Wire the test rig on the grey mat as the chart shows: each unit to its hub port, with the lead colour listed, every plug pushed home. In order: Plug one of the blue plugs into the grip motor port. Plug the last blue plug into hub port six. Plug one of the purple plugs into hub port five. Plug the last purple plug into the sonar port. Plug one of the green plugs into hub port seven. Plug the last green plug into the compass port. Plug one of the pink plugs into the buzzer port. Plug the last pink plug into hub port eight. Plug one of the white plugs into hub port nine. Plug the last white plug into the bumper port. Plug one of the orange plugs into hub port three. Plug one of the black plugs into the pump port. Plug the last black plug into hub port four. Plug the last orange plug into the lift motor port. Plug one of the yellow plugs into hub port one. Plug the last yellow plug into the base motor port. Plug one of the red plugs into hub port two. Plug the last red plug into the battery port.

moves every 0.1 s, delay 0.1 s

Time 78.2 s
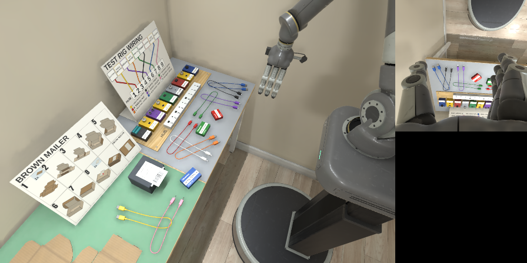C555 R589684453500600500459500409152t500408676i530590678m500590678r470590678e615534402

hold
Ri500503499r500503499
Ri500513494r500513494
Ri500520490r500520490
Ri500527483r500527483
Ri500521485r500521485
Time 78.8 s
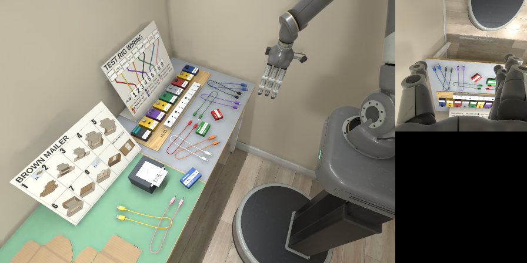C555 R589684453500600500459500409152t500407676i530610668m500590678r470610668e616534402

Ri500513489r500513489
Ri500507494r500507494
hold
hold
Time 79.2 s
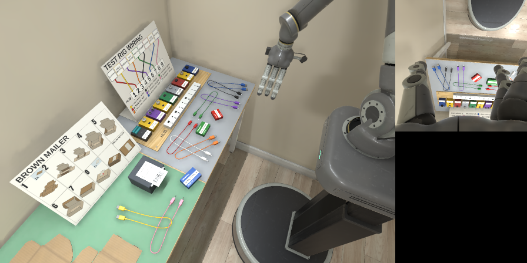C555 R589684453500600500459500409152t500407676i530625657m500590678r470625657e616534402

hold
R500499500
Re501502496
Re502505493
Re503506492
Re503506491
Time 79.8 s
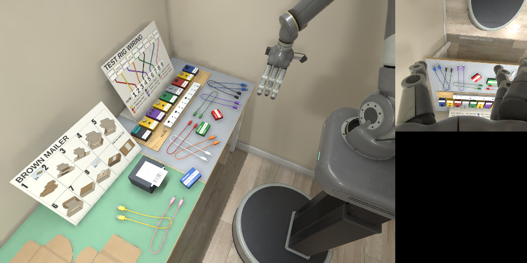C555 R589684453500600500459500409152t500407676i530625657m500590678r470625657e616536399

Re502507490
Re502509489
Re503510488
Re503511488
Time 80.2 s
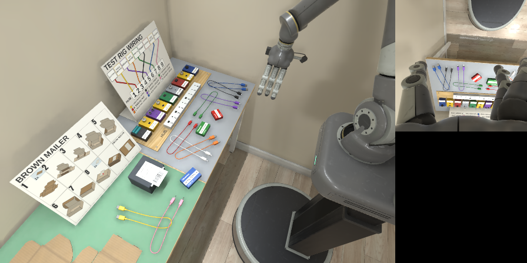C555 R589684453500600500459500409152t500407676i530625657m500590678r470625657e617540395

R500499500e503511487
Re503512487
Re503513487
Re502514488
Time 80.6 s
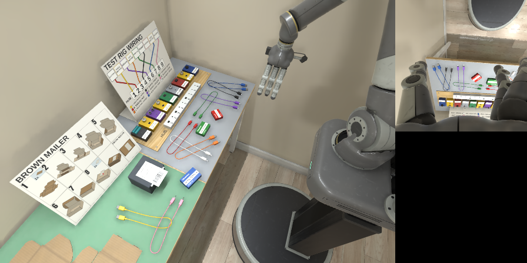C555 R589684453500600500459500409152t500407676i530625657m500590678r470625657e619545389

Re502514488
Re502514488
Re501514489
Re501513490
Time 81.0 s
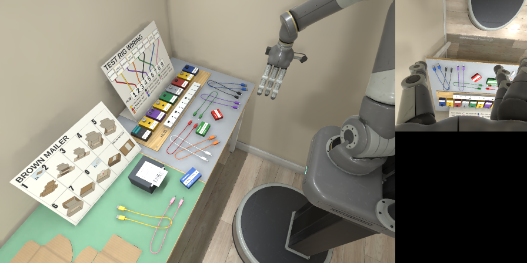C555 R589684453500600500459500409152t500407676i530625657m500590678r470625657e620551383

R500501500e501512492
Re501511493
Re501509494
Re500507496
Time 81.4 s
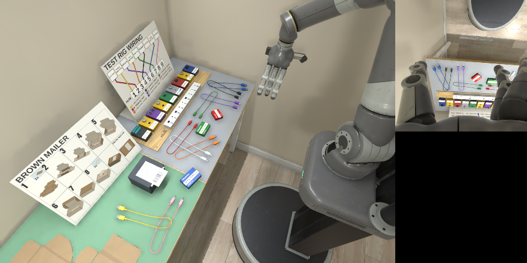C555 R589684453500600500459500409152t500407676i530625657m500590678r470625657e620556380

hold
R500501500
hold
hold
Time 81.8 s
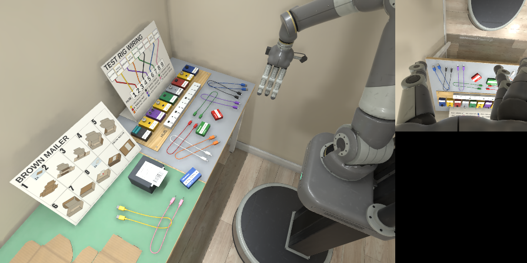C555 R589684453500600500459500409152t500407676i530625657m500590678r470625657e620557379

hold
R488500504500495500500t500507500m500493500
R476500508500489500500t500512500m500488500
R467501511500486500500t500511500m500489500
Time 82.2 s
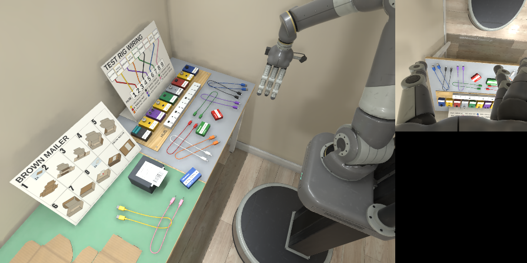C555 R586684454500600500464500407150t500412677i530625657m500585679r470625657e619558382

R464501512500485500500t500509499m500490499
R463501512500484500500t500507499m500489499
R462501512500484500500t500507500m500489500
R463501512501484500500t500507500m500488500
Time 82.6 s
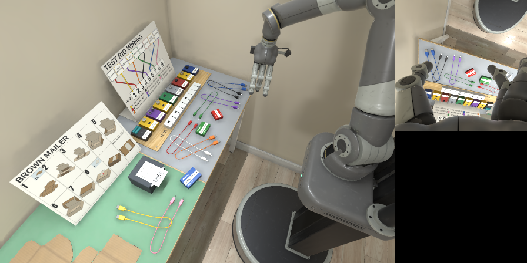C555 R570684459500600499487499401123t500423676i530625657m500570678r470625657e614563390

R464500512501484501500t500507500m500488500
R469500510500487501500t500508500m500488500
R477501508500490500500t500508499m500488500
R487501504501494500500t500509499m500488500
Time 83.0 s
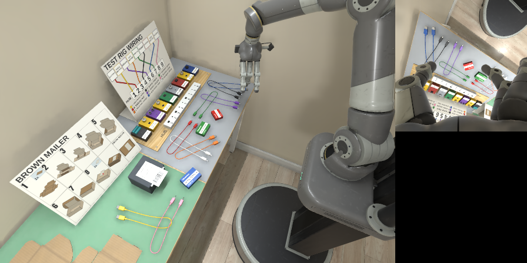C555 R555684464500600499509499400101t500432676i530625657m500556678r470625657e608568397

Rt500509500m500488500
R500499499t500509500m500488500
Rt500510500m500488500
Rt500510500m500488500
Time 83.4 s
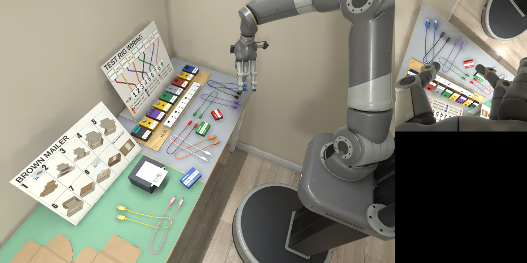C555 R553684465500600500513500401076t500442676i530625657m500541678r470625657e608568397

Rt500510500m500488500 B504500495
Rt500512500m500488500 B515500482
R500501501t500512500m500490500 B530499465
R499502503t500512500m500495500 B543498450
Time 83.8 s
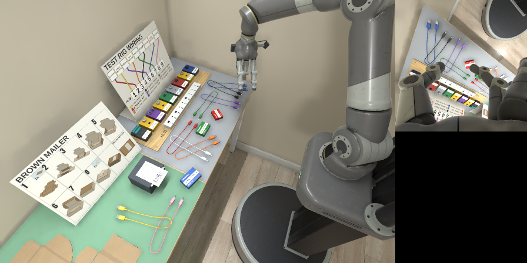C555 R554684469500600501509501400049t500454676i530625657m500527678r470625657e606568401

Rt500512500m500496500 B550497442
Rt500512500m500498500 B550497441
Rt500512500 B545498448
Rt500502499i500499501m500496499r500499501 B535499461
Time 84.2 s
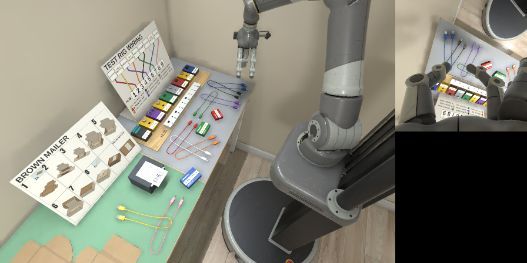C555 R561685493500600500491500400031t500468676i530625657m500522678r470625657e599569417

Rt500507497i500495504m500486495r500495504 B521499476
Rt500503500i500500501m500499500r500500501
R500498497t500507499i500498502m500494498r500498502
Rt500499501i500503498m500508502r500503498
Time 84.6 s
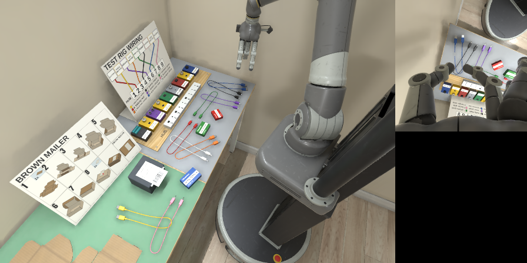C555 R563685501500600500485500401018t500474675i530623659m500515676r470623659e598569421

Rt500502501m500506502
R500501501
hold
hold
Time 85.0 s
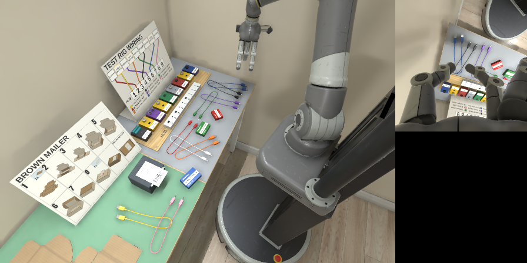C555 R563684500500600500485500401022t500476676i530625657m500521678r470625657e598568420

hold
R500512500
R500525500
R500534500
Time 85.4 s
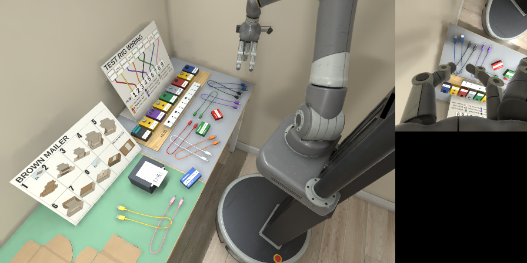C555 R563688500500600500485500401021t500476676i530625657m500521678r470625657e597570423

R500538500
R500540500
R500540500
R500540499
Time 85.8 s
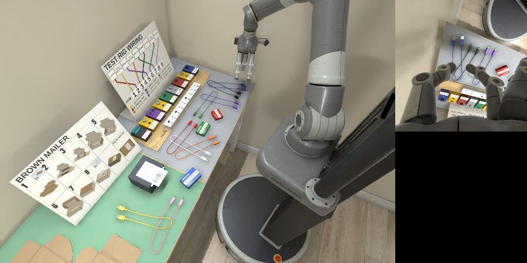C555 R563705501500600500485500401021t500476676i530625657m500521678r470625657e597577431

R500540499
R502539499
R505537499
R512525496500501500500
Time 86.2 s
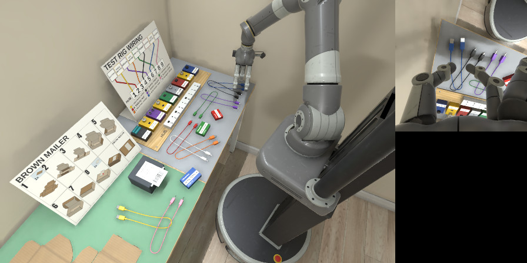C555 R564723500500600500485500401021t500476676i530625657m500521678r470625657e595586438

R518512494500502500500
R514503497
R505500499
hold
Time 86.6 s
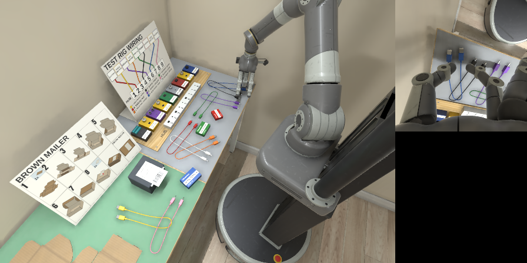C555 R569728499500600500484500401021t500476676i530625657m500521678r470625657e598586439

hold
R500510499500499500500
R500520498500498500500
R500522498
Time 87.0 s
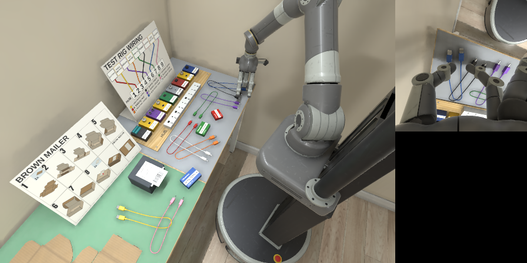C555 R569731498500600500485500401021t500476676i530625657m500521678r470625657e597589440

R500518498501499501500
R500513498
R500510499
R499506501
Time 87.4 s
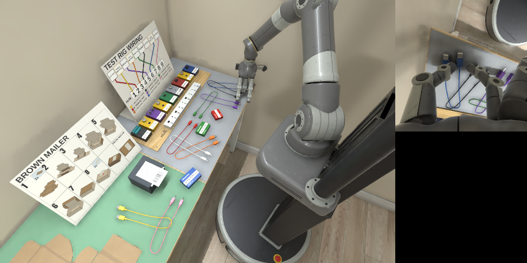C555 R569739498499600500486500401021t500476676i530625657m500521678r470625657e597592443

R499502500
hold
hold
hold
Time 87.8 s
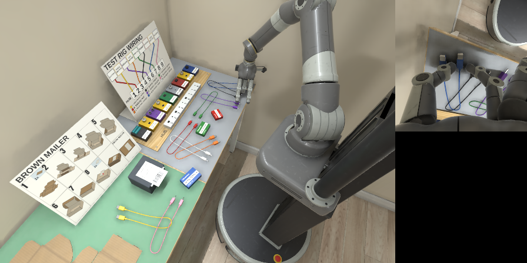C555 R569740498499600500486500401021t500477676i530625657m500521678r470625657e597593443

R500501500
hold
R500502500
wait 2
Rm500501500
hold
Rt500504500m500496500
Rt500505500m500495500
hold
Rt500505500m500495500
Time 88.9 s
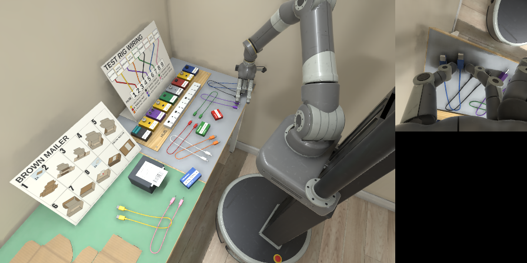C555 R569740498499600501486501401015t500479676i530625657m500518678r470625657e597593443

Rt500505500m500495500
Rt500505500m500498500
Rt500503499i500499501m500496498r500499501
Rt500505497i500496504m500492496r500496504
R500503498i500492507r500492507
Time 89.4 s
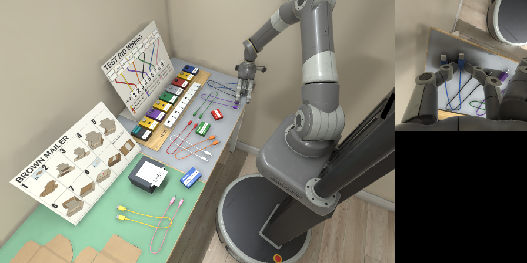C555 R569740498500600501486501401012t500481677i530625657m500516679r470625657e597593443

R500500500500500500500t500506498i500491507m500492498r500491507
R500500499i500492506m500493498r500492506
R500500499499500500500i500494505r500494505
R500498499i500492505r500492505
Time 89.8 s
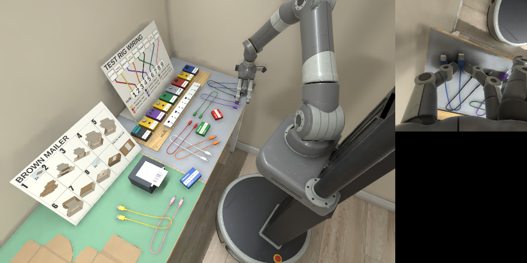C555 R569740498500600501486501401010t500481676i530614666m500515678r470614666e597593443

R500494500
R501484500
R503474500i500495503r500495503
R506463500499501500500i500494503r500494503
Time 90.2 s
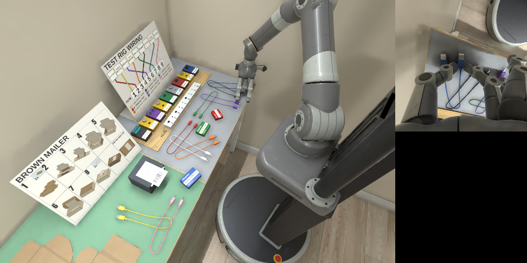C555 R569735498500600500486500401010t500481676i530607670m500515678r470607670e598589440

R509456499499502499500
R509453499
R508453499499501500500
R508453500499502500500
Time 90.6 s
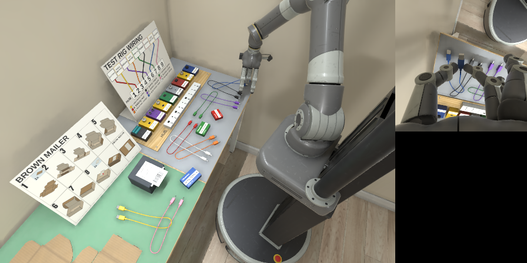C555 R573716498500600500484500401010t500481676i530601673m500515678r470601673e602577430

R507453501
R504452500499501500500
R503452500499501500500
R503452501499501500500
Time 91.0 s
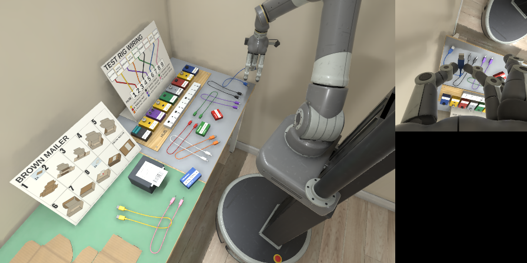C555 R575697498500600500482500402010t500481676i530601673m500515678r470601673e603570423

R503452501499501500500
R503454500
R503457500500501500500
R502464501
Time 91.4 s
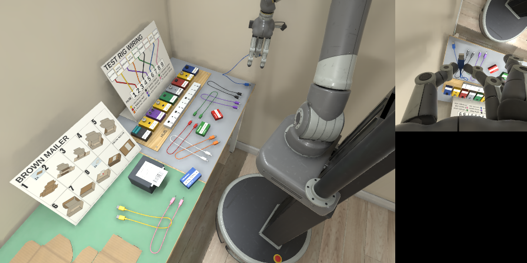C555 R577676498500600499481499402010t500481676i530601673m500515678r470601673e603564413

R501474501499501499500
R501488500
R500497500
R500500500
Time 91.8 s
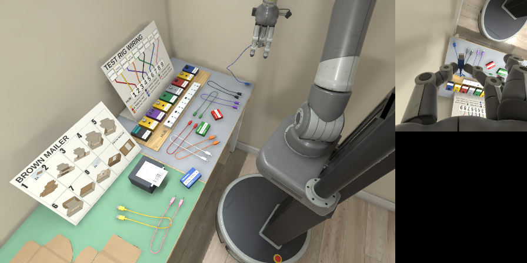C555 R577664498501600499480499402010t500481676i530601673m500515678r470601673e603561409

hold
hold
hold
hold
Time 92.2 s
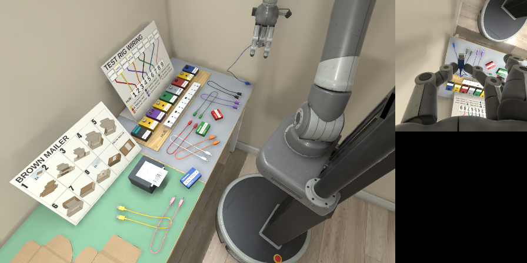C555 R577664498501600499480499402010t500481676i530601673m500515678r470601673e603561409

hold
hold
R488499498500499500500
R474498495500497500500
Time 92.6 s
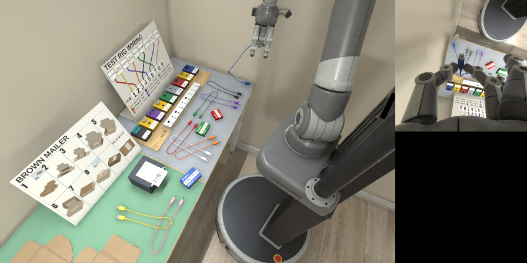C555 R577664498501600499480499402010t500481676i530601673m500515678r470601673e602561409

R462497492501496500500
R454496491501495500500
R450495490500495500500
R448495490500495501500
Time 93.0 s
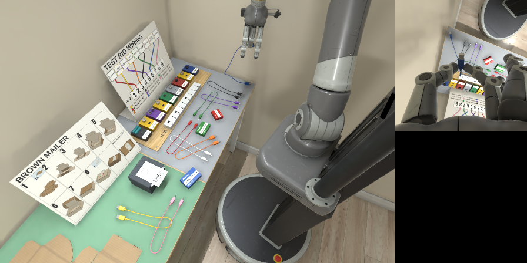C555 R559662494501600500486500401010t500481676i530601673m500515678r470601673e596561410

R448496490500494501500
R449496489500494501500
R449495490501494501500
R450497491501494500500
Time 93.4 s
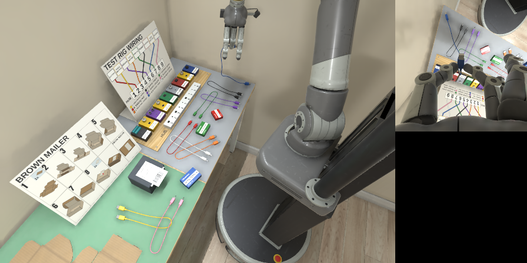C555 R536660489500600500495500400010t500481676i530601673m500515678r470601673e589563412

R454509495500493500500
R460524502500492501500
R472540509500492501500
R484549514501491501500
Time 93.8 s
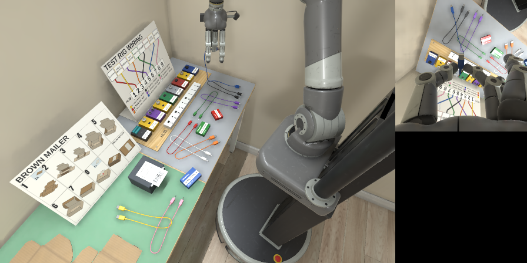C555 R517667488500600500506500400010t500481676i530601673m500515678r470601673e580571421

R489553517501491501500
R490554517500491501500
R490554517501491501500
R491554516501492500500
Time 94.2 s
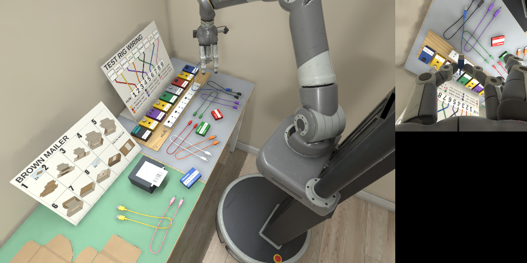C555 R511691495500600499520499402010t500481676i530601673m500515678r470601673e575584433

R491553515501492500500
R492552514501493501500
R495548511501495501500
R498544506501497501500
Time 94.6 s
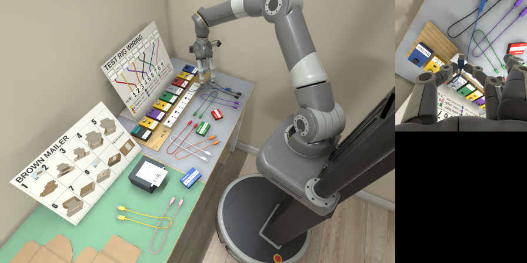C555 R507714501500600499531499405010t500481676i530601673m500515678r470601673e569600442

R499537502
R501528501
R501515501
hold
